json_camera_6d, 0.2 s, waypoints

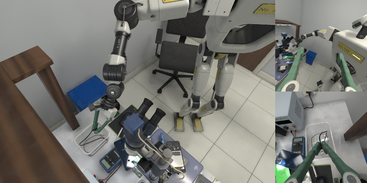R -210 195 881, -44 82 37, -74 -56 36, 4. L 670 -143 555, -86 -33 38, 48 -76 44, 124. Camera 960, 5 -59 -81
{"right": {"position": [-0.210, 0.195, 0.881], "rotation": [-0.506, 0.119, -0.854, -0.744, -0.561, 0.363], "gripper": 0.004}, "left": {"position": [0.670, -0.143, 0.555], "rotation": [-0.147, -0.563, -0.814, 0.484, -0.758, 0.437], "gripper": 0.124}}

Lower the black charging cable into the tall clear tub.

{"right": {"position": [-0.218, 0.219, 0.899], "rotation": [-0.530, 0.154, -0.834, -0.739, -0.566, 0.365], "gripper": 0.044}, "left": {"position": [0.670, -0.143, 0.555], "rotation": [-0.147, -0.563, -0.814, 0.485, -0.758, 0.437], "gripper": 0.124}}
